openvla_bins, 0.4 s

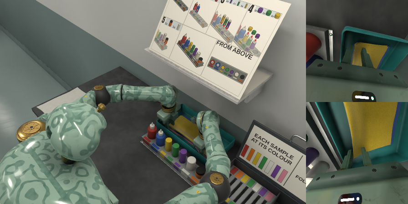R 227 217 1162, 8 69 72, 73 -53 44, 26. L 82 111 1282, 9 69 72, 73 -53 42, 26. Base. Camera 962, 0 -75 -66

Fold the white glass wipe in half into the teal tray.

129 122 123 128 128 128 61 128 122 123 128 128 128 61 128 128 128
